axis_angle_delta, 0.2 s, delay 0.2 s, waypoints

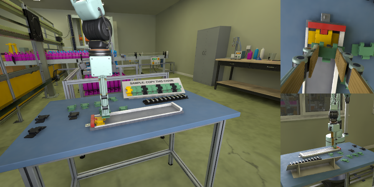R 444 -316 69, 2 2 -100, 100 -2 2, 41. Camera -152 -304 324, 91 -29 -31, -31 -95 -3

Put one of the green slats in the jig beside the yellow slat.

position: -1.2 -1.2 -0.5; rotation: -0.54 0.46 0.71 2.1; gripper: 3.0
